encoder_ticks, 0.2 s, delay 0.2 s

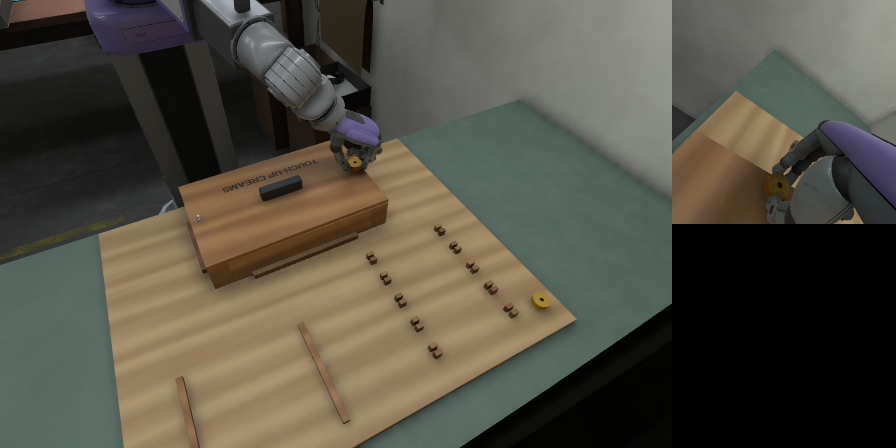R joints -14 80 99 36 -69 -78, 604 245 896, -1 -1 -100, 14 99 -1, 19, tips 14 31 122, 23 66 123, 6 64 122, -8 29 70, -16 30 60. Torso joints 700. Base. Camera 1110 -54 1384, -59 30 -75, 46 89 0
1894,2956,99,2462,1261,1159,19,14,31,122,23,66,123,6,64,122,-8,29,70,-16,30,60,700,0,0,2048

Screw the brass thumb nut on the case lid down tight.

1817,2940,28,2166,1564,1850,5,17,45,117,22,60,121,6,57,119,-8,28,65,-16,31,57,700,0,0,2048
